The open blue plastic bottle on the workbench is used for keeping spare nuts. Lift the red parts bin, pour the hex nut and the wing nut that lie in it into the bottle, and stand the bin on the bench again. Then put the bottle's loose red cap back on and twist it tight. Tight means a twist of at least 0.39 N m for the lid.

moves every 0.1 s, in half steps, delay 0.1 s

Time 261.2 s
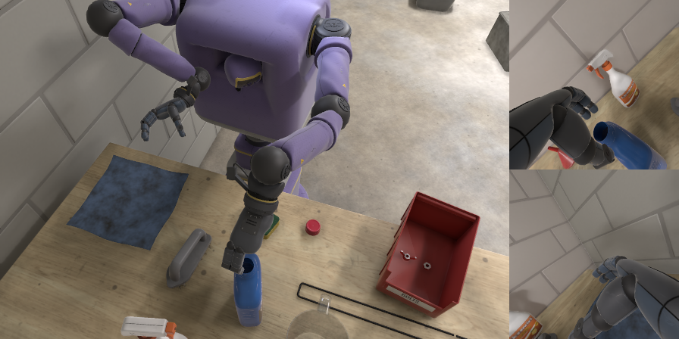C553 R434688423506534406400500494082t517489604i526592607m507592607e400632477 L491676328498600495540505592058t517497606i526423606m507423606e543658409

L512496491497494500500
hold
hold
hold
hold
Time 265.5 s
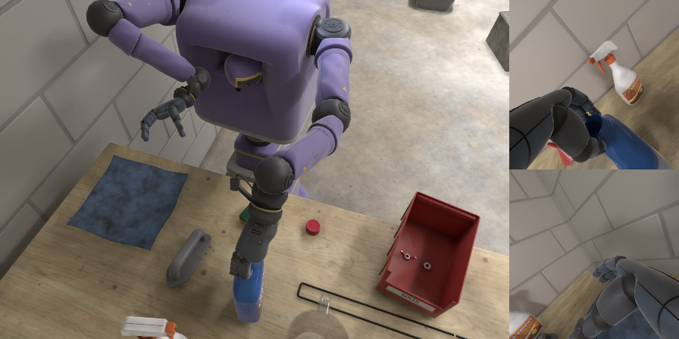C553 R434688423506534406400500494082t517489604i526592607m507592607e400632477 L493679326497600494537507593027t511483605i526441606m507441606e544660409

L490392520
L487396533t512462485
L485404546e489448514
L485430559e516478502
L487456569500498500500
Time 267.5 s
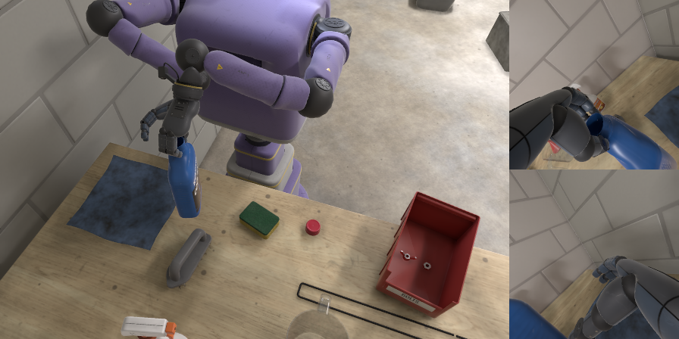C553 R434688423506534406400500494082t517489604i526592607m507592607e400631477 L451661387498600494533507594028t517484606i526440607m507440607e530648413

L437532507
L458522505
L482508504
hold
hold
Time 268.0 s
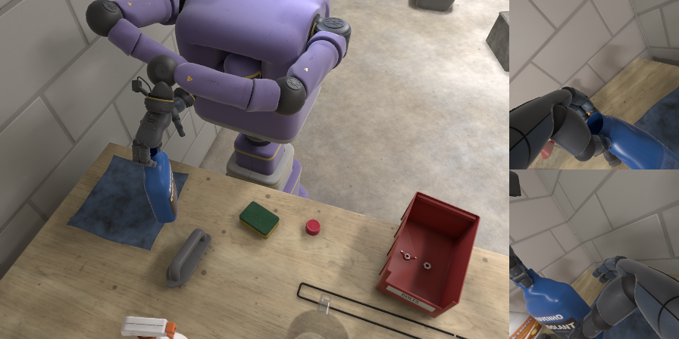C553 R434688423506534406400500494082t517489604i526592607m507592607e400631477 L436669388498600493532507594028t519484606i526440607m507440607e518651418

hold
hold
L502498501
L503498500
hold
Lt505462485i500525488
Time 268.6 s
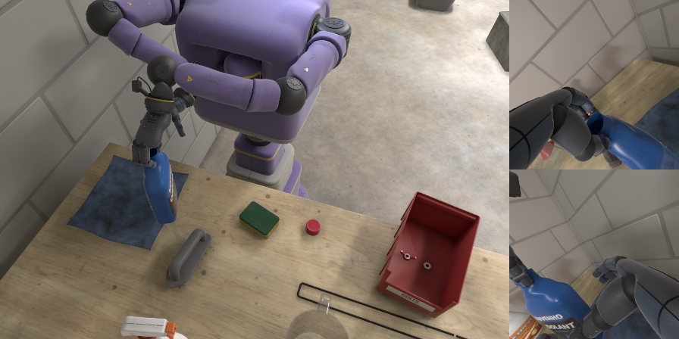C553 R434688423506534406400500494082t517489604i526592607m507592607e400631477 L436669388497600493532507594028t519484606i526440607m507440607e518651418

hold
hold
R500502480502498501500
R499508459502496504500
R500514442504494505500
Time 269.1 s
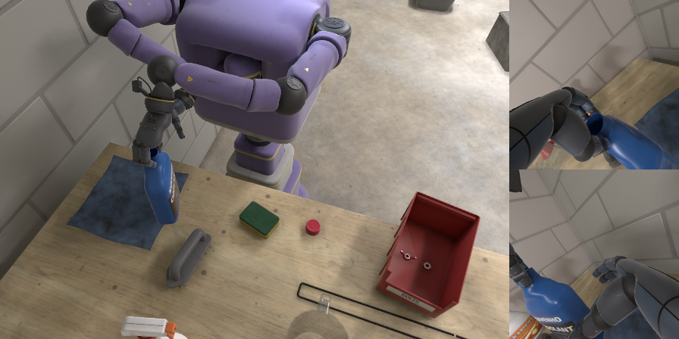C553 R434689420506535406400499493082t517489604i526592607m507592607e400632477 L436669388497600493532507594028t517484606i526440607m507440607e518651418

R500514432504494505500
R502510428
R504508432t500504501i500495500m500495500
R506504444
R505500458i500495500m500495500
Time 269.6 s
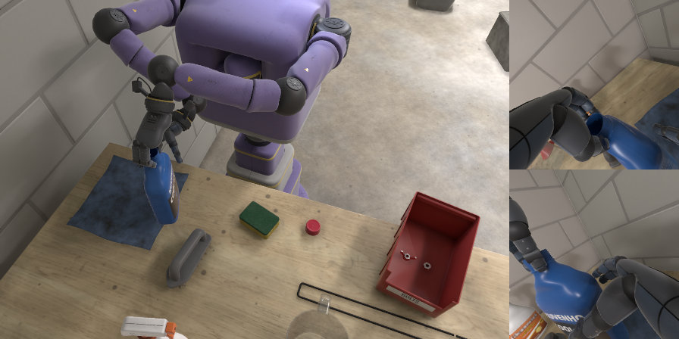C553 R434692401508536407401497490082t517491605i526590607m507590607e404635474 L436669387497600493532507594028t517484606i526440607m507440607e518651418

R504498478t500507501i500495500m500495500
Ri500495500m500495500
R500498503t500506500i500495500m500495500
Rt500504500i500495500m500495500
Rt500503500i500495500m500495500
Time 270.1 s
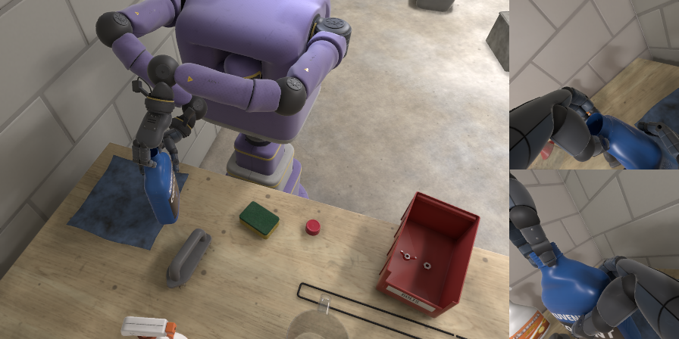C553 R434693397508536407401497490067t517499606i526582607m507582607e406637472 L436669388497600493532507594028t517484606i526440607m507440607e518651418

R502498501t500504500i500495500m500495500
Rt500504500i500495500m500495500
Rt500504500i500495500m500495500
Rt500499500i500501500m500499500
R502496501t500514500i500491499m500495500
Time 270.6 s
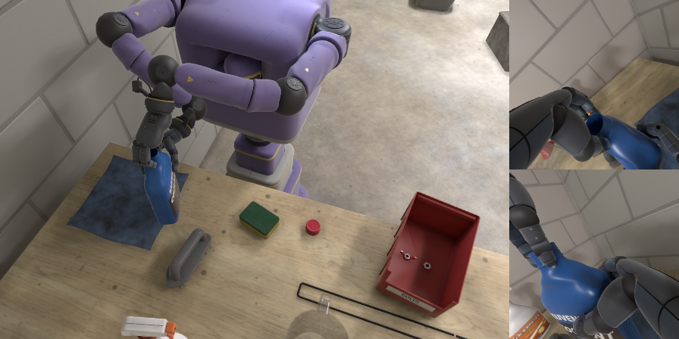C553 R434693396508536407401497490059t517502606i526577607m507577607e406637472 L436669388497600493532507594028t517484606i526440607m507440607e518651418

Rt501529497i500481497m500490499
Rt502541492i500473494m500485498
Ri500473494
Rt503539491i500471493m500483498
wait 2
Lt505471491i500520492m500511496
Lt502490498i500507498m500504499
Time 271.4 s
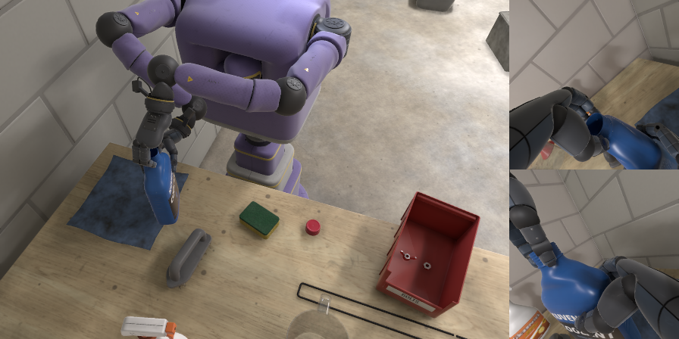C553 R434693396508536407401497490055t517505606i526576607m507576607e406637472 L436669388497600493532507594028t517484606i526440607m507440607e518651418

L503496502t500501500i500499500m500499500
Lt500503500i500497500m500497500
Lt500504500i500495500m500495500
Lt500511499i500486499m500488499
Lt500509500m500490500
Lt500505500i500492500
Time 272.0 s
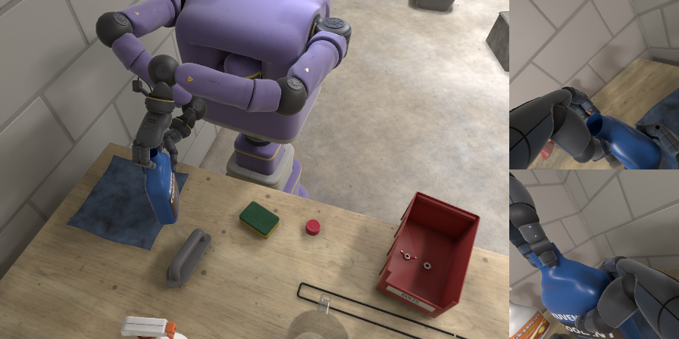C553 R434693396508536407401497490053t516506606i526575607m507575607e406637472 L436669388497600493532507594040t517489606i526434607m507434607e518651418

Lt500499500i500498500
hold
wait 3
L500496503
L500492503
L502478504
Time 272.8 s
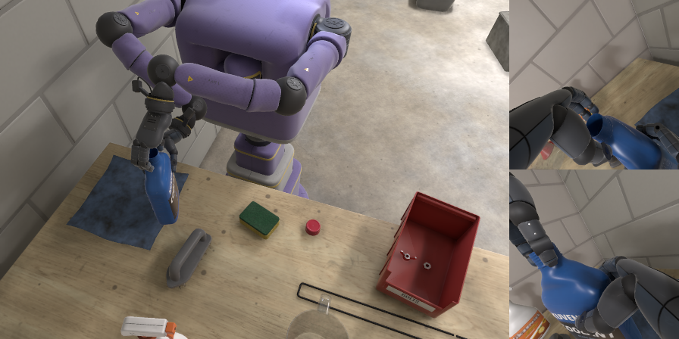C553 R434693396508536407401497490053t516506606i526575607m507575607e406637472 L436668387497600493532507594051t516493605i526427607m507427607e518651418

L508460503500498500500
Rt504538491 L527444498500492500500
L552442492502488501500e529468492
L578470487503482502500e560476478
L598504484504476501500t500494500i500506500m500506500e583486471
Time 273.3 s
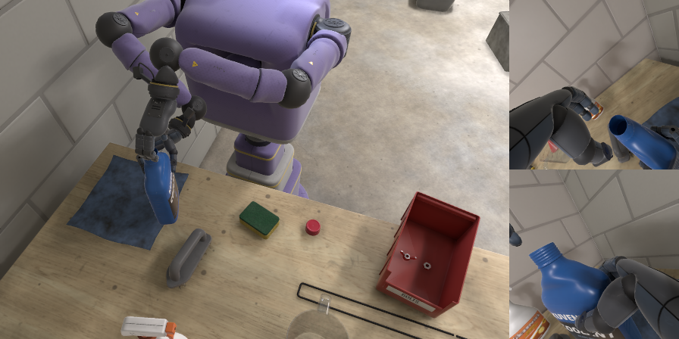C553 R434693396508536407401497490053t517506606i526575607m507575607e406637472 L444657386497600494526507596051t516493605i526427607m507427607e520645417

L606522481504474501500i500510500m500510500e586500470
L605526482504474501500i500505500m500505500e582512475
L603530484503474500500t500496500i500505500m500505500e585508482
L602528483503474500500t500496500i500503500m500503500e589494490
L602526483504474501500t500496500e586492496
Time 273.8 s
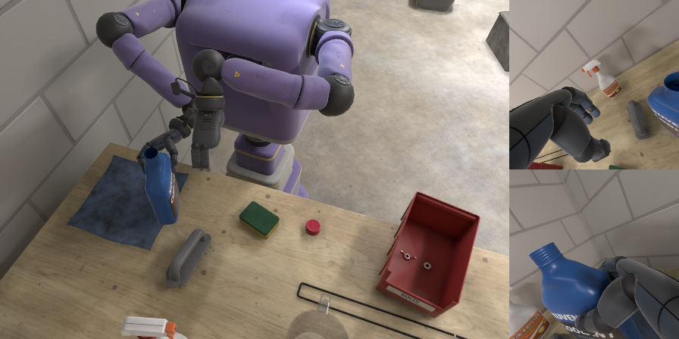C553 R434693396508537407401497490053t517506606i526575607m507575607e405637472 L471664381497600496502504600037t517487605i526435607m507435607e544645410

L603528484504472501500t500501500i500501500m500501500e583496501
L603528484504474501500t500494500i500505499m500503500e582500505
L602526483504474501500t500498500i500501500m500501500e579506508
L601526484503474500500t500494499i500504499m500502499
L601528484503474500500t500501500i500499500m500499500
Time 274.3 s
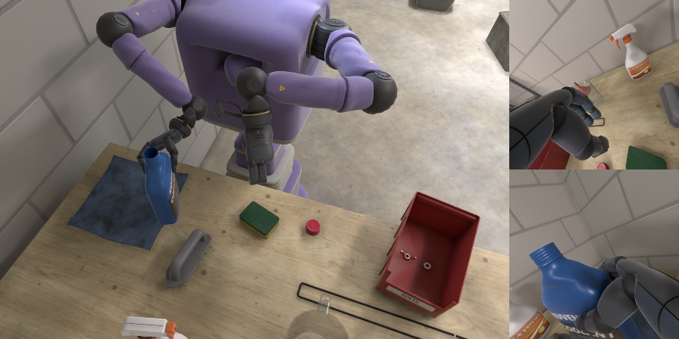C553 R434693396508536407401497490053t517506606i526575607m507575607e406637472 L499672375496600499477500597028t517482605i526438607m507438607e567644411

L601528484504474501500t500501500
L602526483504474501500
L602526483503474500500i500499500m500499500
L601528484503474500500e562514528
L601526484503474502500
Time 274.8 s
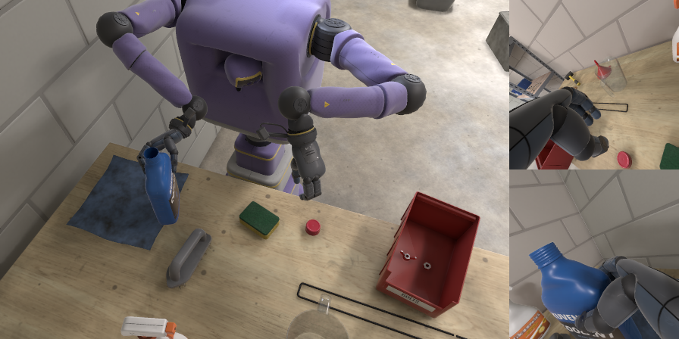C553 R434693396508537407401497490053t517506606i526575607m507575607e406637472 L527681370496600502454497589029t517482605i526438606m507438606e587650416

L601526484503474502500
L601528484503474500500
L601528484503474500500
Rt505539491 L599526483503474500500
L599526483504474501500
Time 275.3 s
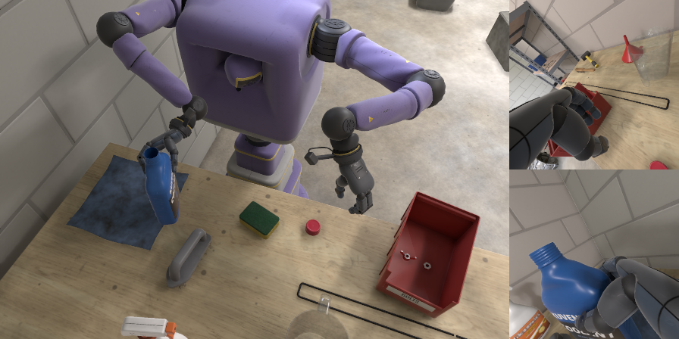C553 R434693396508537407401497490053t517506606i526575607m507575607e405637472 L555689365493600503434493575030t517482605i526437606m507437606e602655425

L601526484504474501500
L601526484502474501500
L597524486502474501500
L589524486503476500500e516502515
L571518489503482500500e508498509
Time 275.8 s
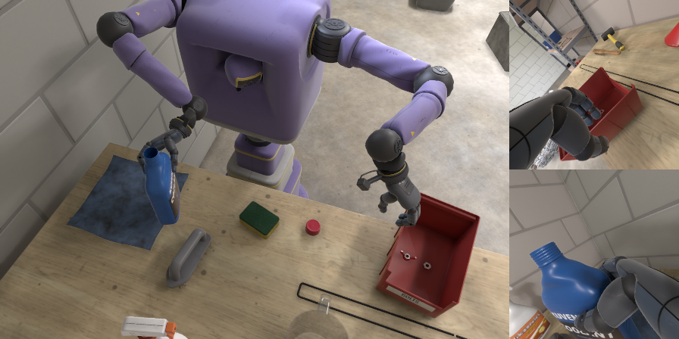C553 R435693396508537407401497490053t518506606i526575607m507575607e405637472 L582697360491599505418490557030t517482605i526437606m507437606e611658433

L550510493500488500500
L526504500500494500500
hold
hold
L498496503
hold
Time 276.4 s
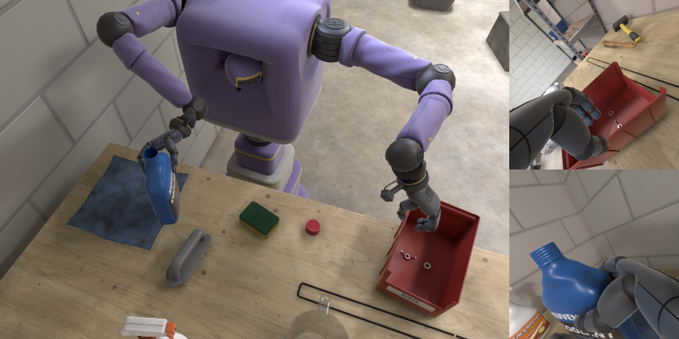C553 R434693396508537407401497490053t518506606i526575607m507575607e405637472 L591700358490599506414489550030t517482605i526437606m507437606e613658435

hold
L496496505
L495496504
hold
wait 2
L496516502498498499500
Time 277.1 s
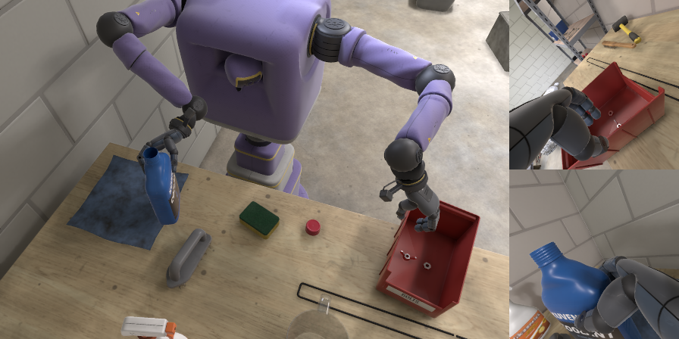C553 R434693396508537407401497490053t518506606i526575607m507575607e405637472 L591700358490599506414489550030t517482605i526437606m507437606e613658435

L493538500
R499498504 L493558500
L494570501
L498578503
L499576504t500495500i500505500m500505500
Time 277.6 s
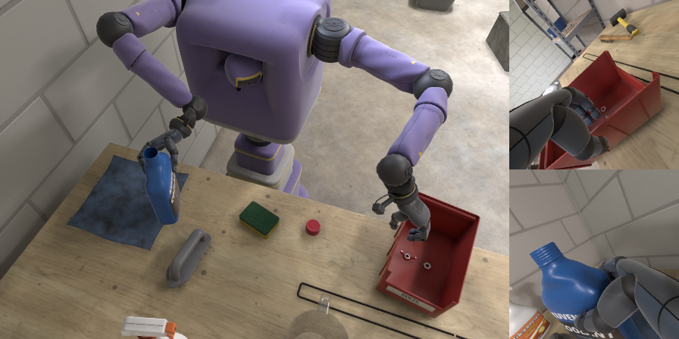C553 R434693396508537407401497490053t518506606i526575607m507575607e405637472 L590714357491599505414490549030t517482605i526437606m507437606e612661434

L499564504
L499550504i500505500m500505500
L499534502t500496500i500503500m500503500
Rt503539491 L499520502i500503500m500501500
L499512504t501488497i500508497m500504499
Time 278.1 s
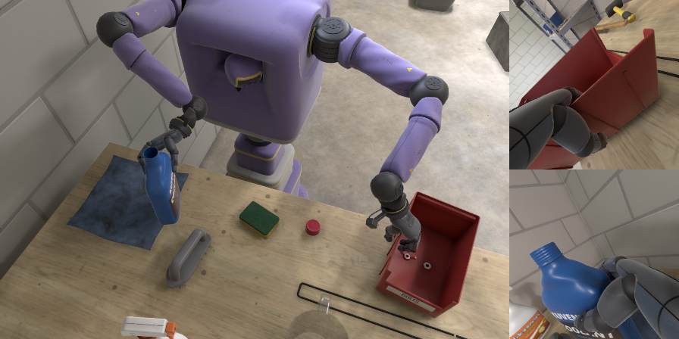C553 R435693396508537407401497490053t518506606i526575607m507575607e405637472 L590729357491599505414490549018t517477605i526443606m507443606e610665432

L499508504t500497499i500503499m500502499
Lt501490497i500508497m500504499
Lt499506502i500498501m500498501
Lt499507502
Lt499508503
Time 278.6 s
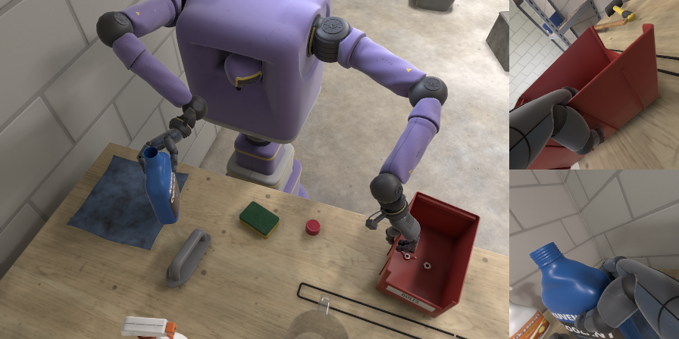C553 R434693396508536407401497490053t517506606i526575607m507575607e406637472 L590730357491599505414490549009t517472605i526447605m507447605e610665432

Lt500504501i500503501m500503501
Lt501500500
Lt500498499i500505500m500505500
Li500505500m500505500
Lt500499500i500505500m500505500
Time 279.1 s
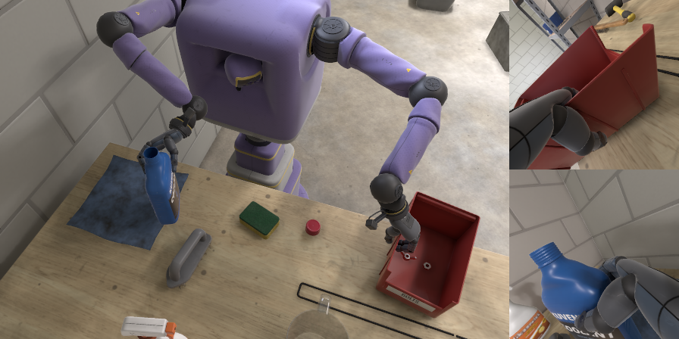C553 R434693396508536407401497490053t517506606i526575607m507575607e406637472 L590730357491599505414490549011t517476606i526449607m507449607e610665432

Li500505500m500505500
Lt500496499i500502499m500501499
Lt502483494i500509494m500504497
Lt503471487i500517489m500509495
Lt504469484i500522485m500512493
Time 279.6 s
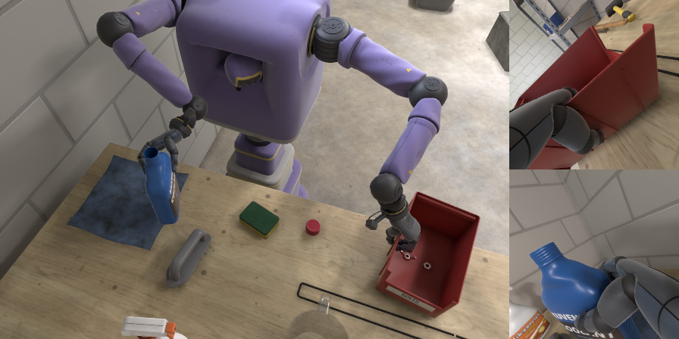C553 R434693396508536407401497490053t517506606i526575607m507575607e406637472 L590730357491599505413490549000t517469604i526454605m507454605e610665432

Lt504473486
Lt504472485i500522486m500512494
hold
hold
Lt504471485
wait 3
L498500506
L496482505
L492458507502500501500
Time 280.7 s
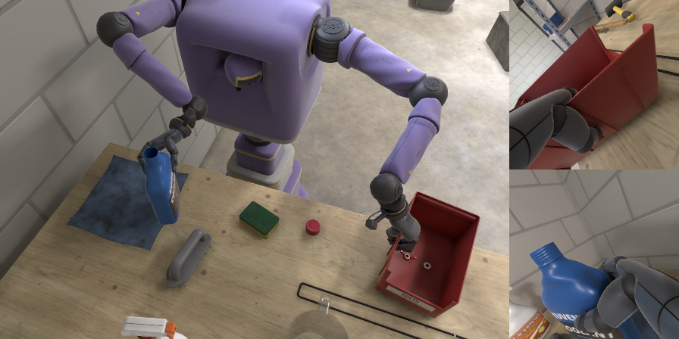C553 R434693396508537407401497490053t517506606i526575607m507575607e406637472 L590730357491599505414490549000t517468604i526455606m507455606e610665432

L480426507499500504500e505480504
L465408509500502507500e500476497
L449402511500504510500e496476495
L437408512502504514500
L429416513501506516500
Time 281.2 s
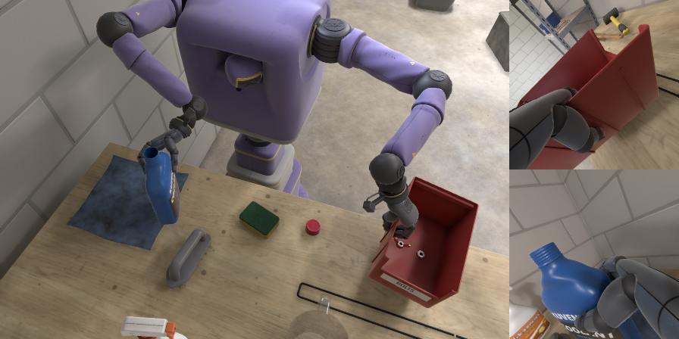C553 R434693396508537407401497490053t517506606i526575607m507575607e405637472 L581710359483598506416483551000t517469604i526456606m507456606e611661433

L425422513499506517500
L423422514499506517500
L423422514499506517500
L425424515502506517500
L424424517502506517500
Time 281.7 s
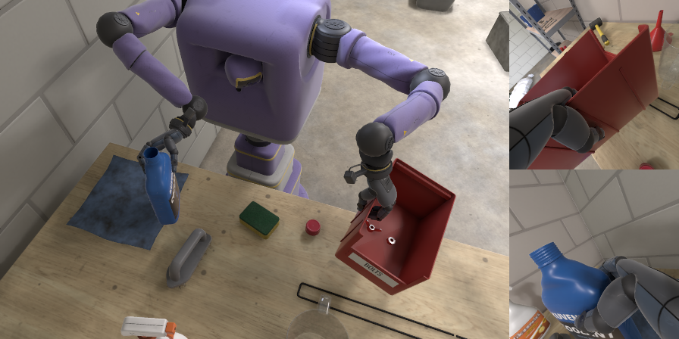C553 R434693396508536407401497490053t517506606i526575607m507575607e405637472 L560691362467594509423468555000t517469604i526456606m507456606e607657429

L424424517501506518500
L423426519501506518500e466476476
L423426521502506517500e464474478
L422428523502506517500e460470477
L423430521502508517500
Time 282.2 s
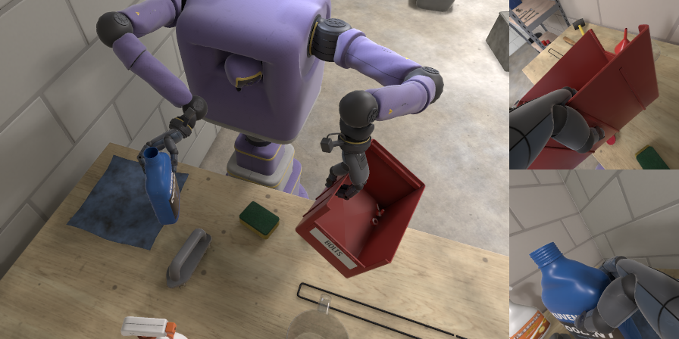C553 R435693396508537407401497490053t517506606i526575607m507575607e405637472 L539672366451586514434453558000t517469604i526456606m507456606e599651423

L421428520501508518500
L420428522503506520500
L422428523503506520500t503471484
L423430524503508520500
L422430526503508520500
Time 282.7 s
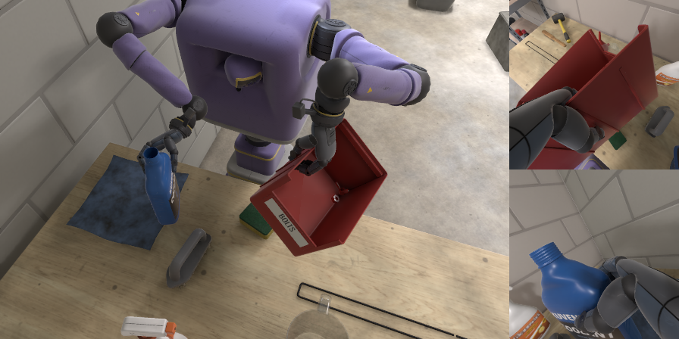C553 R434693396508537407401497490053t517506606i526575607m507575607e405637472 L518653371437575520448440560000t517469604i526456606m507456606e588644417

L421432527504506518500e449472488
L420432529504506518500e446466491
L420432529503508520500
L420436529504508521500
L421436530504508521500
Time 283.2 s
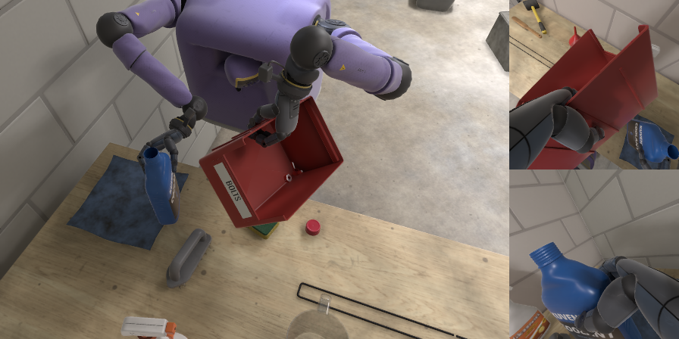C553 R434693396508537407401497490053t517506606i526575607m507575607e406637472 L496636378425560528465429560000t517469604i526456606m507456606e574637414

L420436532504508521500
L416440534503508522500
L412448536503510525500
L411458537505510526500
L408468540506510528500e450500499
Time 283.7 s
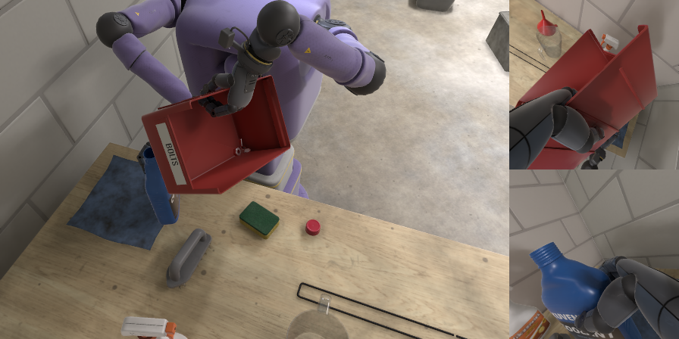C553 R434693396508536407401497490053t517506606i526575607m507575607e406637472 L473621386417541537486420559000t517469604i526456606m507456606e559632414

L405476541506510528500e450506499
R502496504 L404480542507510530500e447514497
R518500503496500495500 L405482545507510530500e444520497
R536504502493498487500 L407480545507512530500e442520500
R558506504487498480500 L411478543508510532500e442520503
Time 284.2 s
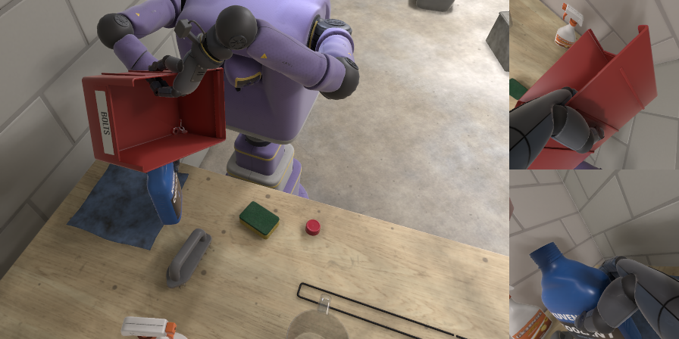C553 R437693396509535407401499490053t517506606i526575607m507575607e406638471 L447615397413515548514416552000t517468604i526456606m507456606e545634413

R572506505484500475500 L417478539507510530500e444520507
R583508503483500469500 L434480533506508525500e451516508
R583506503483500469500e530560478 L455484526504506518500e467514507
R574500506483500469500e515576484 L478490516501502511500e485508503
R559490505482500468500e507574490
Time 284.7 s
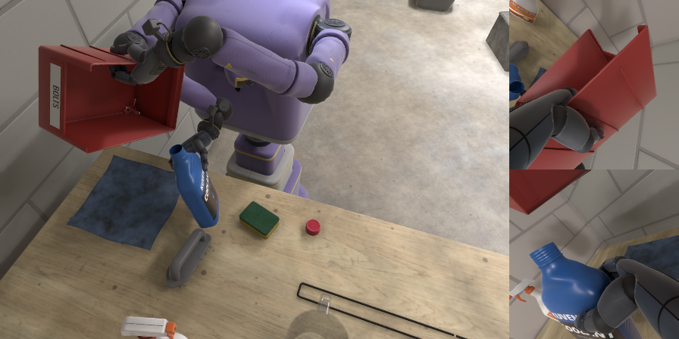C553 R457695397516518403403523488053t517506606i526575607m507575607e414648466 L429610405417493555536419545000t517468604i526456606m507456606e532638414

R540476503482500471500e500556497
R525468507482500474500
R511466506486498479500
R504470505489498484500e493488502
R499480504495500491500e493488502 Lt502471485i500521485m500512493
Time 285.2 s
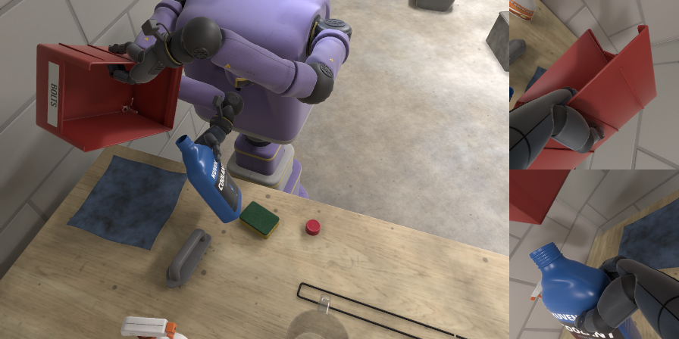C553 R465688397519500402412544483053t517506606i526575607m507575607e414660465 L429610405416493554537419545000t517468604i526456606m507456606e532639414

R500492503e500496500
hold
hold
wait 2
R502498504 L501498506
L502498507
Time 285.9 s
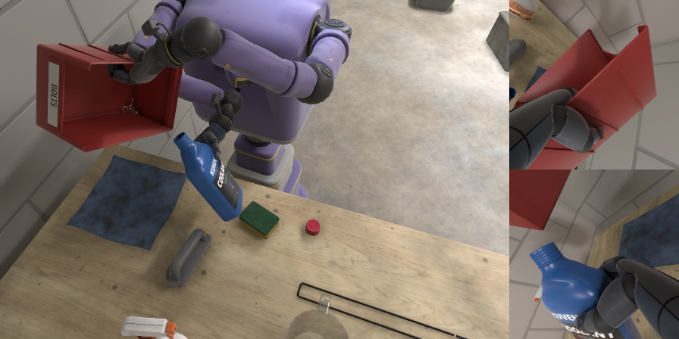C553 R465687397518498402413546483053t517506606i526575607m507575607e414658465 L429610405416493554537419545000t517468604i526456606m507456606e532639414

hold
hold
hold
L510498500498500506500
L520498497500500510500
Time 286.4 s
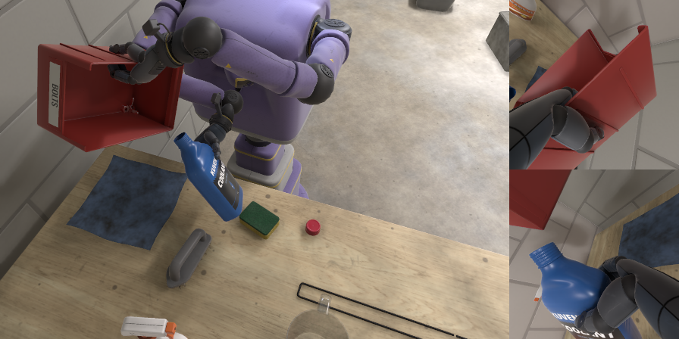C553 R465687397518498402413546483053t517506606i526575607m507575607e414658465 L429610406416492554537419545000t517468604i526456606m507456606e532639414

L524500496499500512500
L524498498499500512500
L523500500500500510500
L521498499501498511500
L514498498
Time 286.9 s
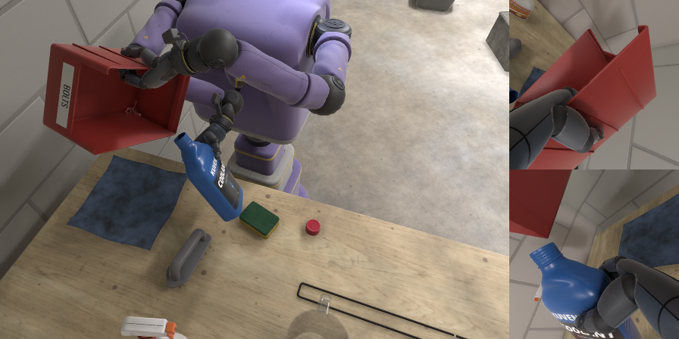C553 R465687397518498402413546483053t517506606i526575607m507575607e414658465 L435611404417485554544423546000t517468604i526456606m507456606e539645411

L507496500499500504500
hold
hold
L510492500502500507500
L520490493505500514500
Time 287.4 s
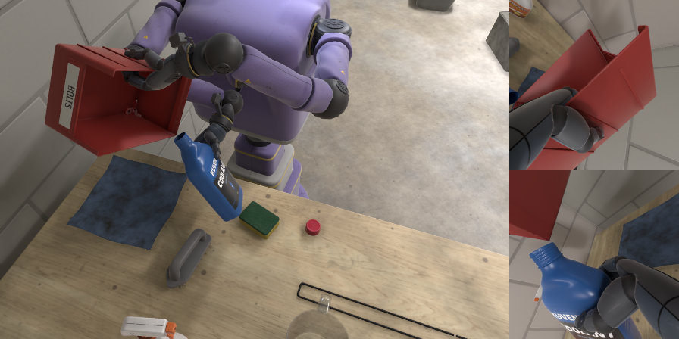C553 R465687397518498402413546483053t517506606i526575607m507575607e414658465 L437611403417482554546424545000t517468604i526456606m507456606e541647410

L531492486507498518500
L535492484510500520500
L539494482511500521500
L539494482512500524500
L539496482512500524500
